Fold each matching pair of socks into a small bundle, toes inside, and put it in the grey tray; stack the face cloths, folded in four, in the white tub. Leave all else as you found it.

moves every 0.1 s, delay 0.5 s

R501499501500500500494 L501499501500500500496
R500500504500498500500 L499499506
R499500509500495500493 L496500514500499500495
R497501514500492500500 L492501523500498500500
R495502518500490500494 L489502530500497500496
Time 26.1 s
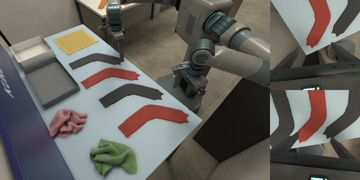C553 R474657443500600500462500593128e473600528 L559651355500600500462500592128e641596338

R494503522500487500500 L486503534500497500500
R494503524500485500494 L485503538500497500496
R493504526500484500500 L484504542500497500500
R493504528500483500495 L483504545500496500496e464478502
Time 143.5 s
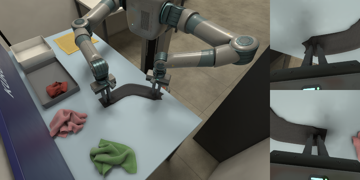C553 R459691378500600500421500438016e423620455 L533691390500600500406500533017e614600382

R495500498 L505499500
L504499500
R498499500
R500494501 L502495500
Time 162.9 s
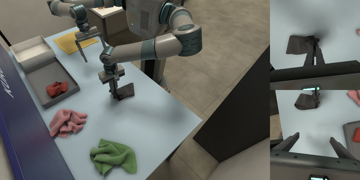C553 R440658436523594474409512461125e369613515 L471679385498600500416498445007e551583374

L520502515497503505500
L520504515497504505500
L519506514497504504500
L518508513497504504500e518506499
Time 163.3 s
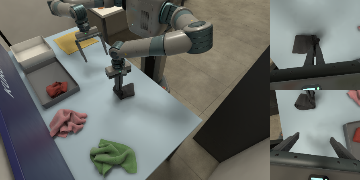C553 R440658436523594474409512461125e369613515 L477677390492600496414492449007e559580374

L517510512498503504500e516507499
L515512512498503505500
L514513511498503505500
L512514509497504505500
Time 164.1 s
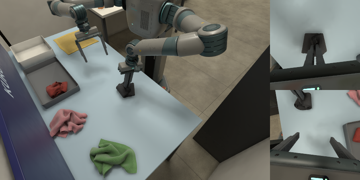C553 R440658436523594474409512461125e369613515 L488681397482598491413480456007e573583374

L503505503499501502500
hold
hold
hold
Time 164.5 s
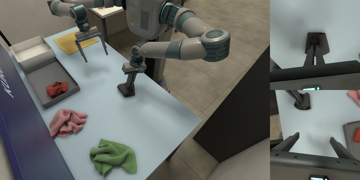C553 R440658436523594475409512461125e369613515 L491686399477597489412475460007e577588373

hold
hold
hold
hold
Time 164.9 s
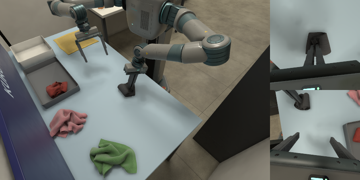C553 R440658436523594475409512461125e369613515 L492687400475596488412472461007e580593372

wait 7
L501500501
L502501502500500500505
L503502502
L503502502
L504501502
L504500502500500499509
L504499503
L503498502500500500507
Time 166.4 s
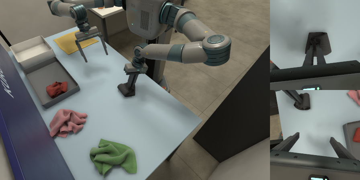C553 R440658436523594475409512461125e369613515 L492688400475596488412472461012e581593372

L503498503
L503496502500500500504
L504492502500502499500
L505486502500503497504
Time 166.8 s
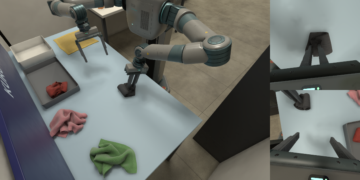C553 R440658435523594475409512461125e369613515 L493688400475596488412472461021e581593372

L505481503500504496500
L506479503501504496504
L506478503501504496500
L506478502501504496500e502482504
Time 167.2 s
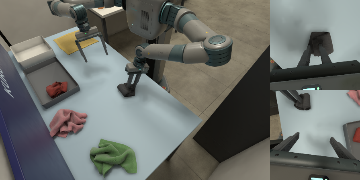C553 R440658435523594475409512461125e369613515 L494688401475596488412473461032e582593373

L507480499501506496500
L509483495501508497500
L512484490502511497500
L515483487503513497500
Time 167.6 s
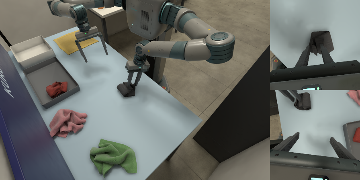C553 R440658435523594475409512461125e369613515 L496682401478597490410476465040e583589374

L517480485503516497500
L518479483503517497500
L519479482503518497500
L520480481503518497500
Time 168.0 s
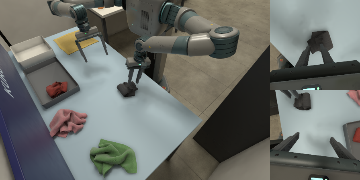C553 R440658436523594475409512461125e369613515 L498677401481598492407479469040e585585375

L520483480502518497500
L520485480502517498500
L520489480501516499500e519503507
L520491478501515499500
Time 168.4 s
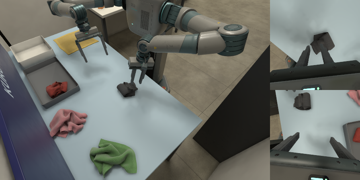C553 R440658435523594475409512461125e369613515 L503672396483599497403483483040e594584377

L521493477501515500500
L522494475502515500500
L522495474502515500500
L522496474502515500500
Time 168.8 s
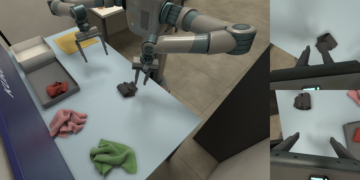C553 R440658435523594475409512461125e369613515 L509667390486599503401486501040e601585379

L520496475501514500500
L519496477501513501500
L516497481501511501500
L513497485501508500500
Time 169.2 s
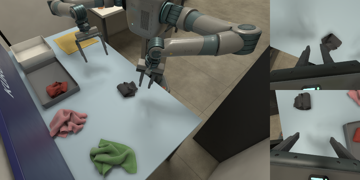C553 R440658435523594475409512461125e369613515 L516664382487599508403486519040e610588382

L509498490500505500500
hold
hold
hold
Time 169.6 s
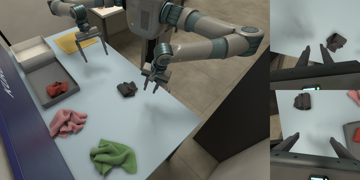C553 R440658435523594475409512461125e369613515 L522663374488599512407485533040e614591384

hold
hold
hold
L499498502
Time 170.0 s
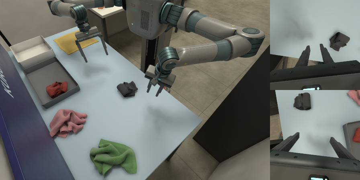C553 R440658435523594475409512461125e369613515 L525663370488598513409484538040e615592384

L498498502
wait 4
R505500497501503500500
R511501492503507500500
R517502486504511500500
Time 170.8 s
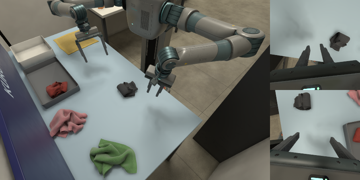C553 R440658435523594475409512461125e369613515 L524663370488598513409484538040e615592384

R522503481506513501500e516491463 Le498500499
R526503478506515501500
R529504476507517500500
R531504475508518500500
R532504473508520500500
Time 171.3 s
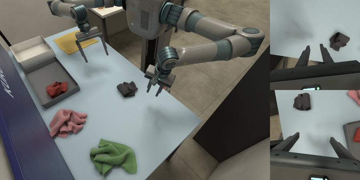C553 R441658435522594475408512464125e370613513 L524663371488598513409484538040e615592384

R533505473508520500500
R533505473508521501500
R532505473507521501500
R531505474507521501500
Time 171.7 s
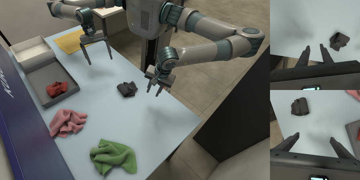C553 R449660427518596479403514481125e378609497 L524663370488598513409484538040e615592384

R530506476506521501500
R527506479506520501500
R525506481505520501500
R523506483504520501500
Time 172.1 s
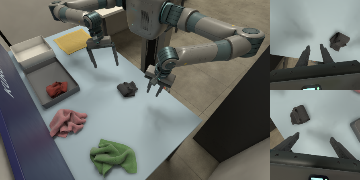C553 R459661418514598485401514504125e388607482 L524663370488599513409484538040e615592384

R523507483504521501500
R523508484504522501500e530496477
R523509484504523502500e532498477 Le497497499
R522509484504523502500e532499478
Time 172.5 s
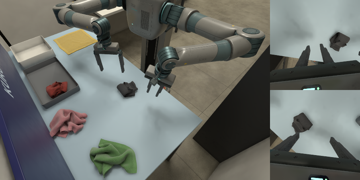C553 R468663410509599489404512527125e399606471 L524663370488598513409484538040e614592384

R521510485504523502500
R520510486504523502500
R519511487503522502500
R518511488503520502500
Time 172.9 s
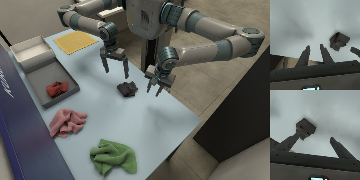C553 R474666406507599492411509545125e405606466 L524663370488599513409484538040e614592384

R515512490502518502500
R513512492502515501500
R509513494501512501500
R507514497501508500500
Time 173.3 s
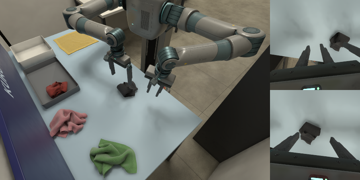C553 R481669400503600496425505566125e415606459 L524663370488598513409484538040e614591384

R504515499
R502517500500502500500
R501519501
R500522501
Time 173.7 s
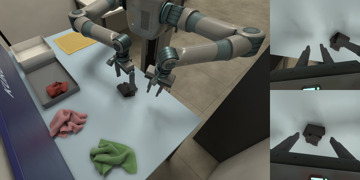C553 R487673396500600499441501581125e424608454 L524663370488598513409484538040e614591384

R500523501
R500524501
R500524502e503513499
R500522501
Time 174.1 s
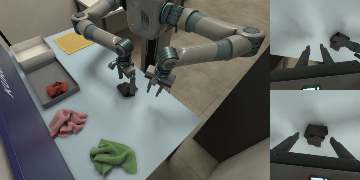C553 R488678396500600500446500584125e426611454 L524663370488598513409484538040e614591384

R500518501
R500515501
R500510502
hold
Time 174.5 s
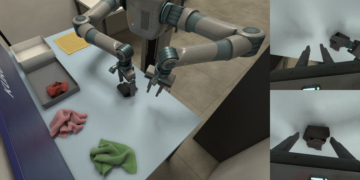C553 R488685395500600500446500584125e426615454 L524663370488598513409484538040e614591384

hold
hold
hold
hold
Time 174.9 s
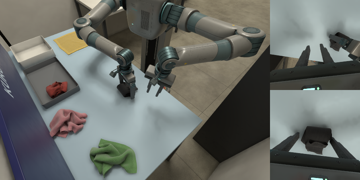C553 R488691395500600500446500584125e426618454 L524663370488598513409484538040e614591384

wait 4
R500499501500500500496
hold
R500500501500500500496
hold
R500500501500500500496
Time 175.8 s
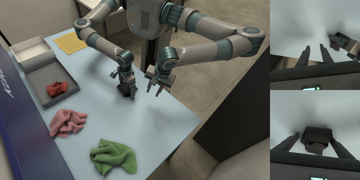C553 R488693396500600500446500584125e426619454 L524663370488598513409484538040e614591384

hold
R500500501500500500496
hold
R499500501500500500496
